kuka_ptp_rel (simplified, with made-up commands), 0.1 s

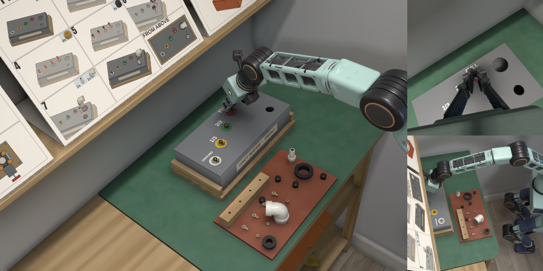R joints -27 43 -15 68 3 39 14, 755 197 922, 53 2 -85, 4 -100 0, 10. Torso joints 229. Base. Camera -160 704 1871, 64 -28 -71, -49 -87 -10

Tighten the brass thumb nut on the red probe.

PTP_REL {A1 -2.27, A2 2.73, A3 -3.55, A4 -4.03, A5 -0.49, A6 4.42, A7 8.66}
GRIP(0.1)
